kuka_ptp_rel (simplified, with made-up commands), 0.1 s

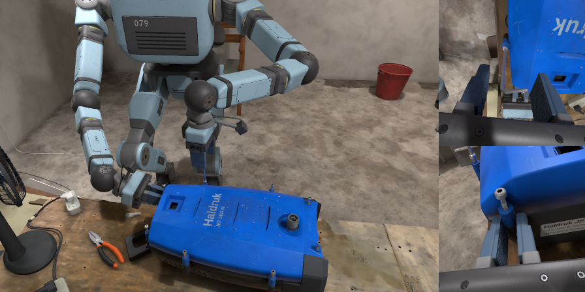R joints 45 -3 -44 46 -78 54 -85, 708 126 101, 6 96 -27, 100 -6 0, 15. L joints 71 36 -70 84 -106 96 -56, 682 247 241, 0 0 -100, 98 -18 0, 52. Torso joints 152. Camera 1342 374 742, -81 -10 -57, -12 99 -1

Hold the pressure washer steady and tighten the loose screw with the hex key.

R: PTP_REL {A1 -0.02, A2 0.02, A3 0.00, A4 0.05, A5 0.00, A6 0.00, A7 0.02}
R: GRIP(0.0)
L: PTP_REL {A1 -0.54, A2 -0.24, A3 0.96, A4 0.04, A5 -0.59, A6 0.52, A7 12.49}
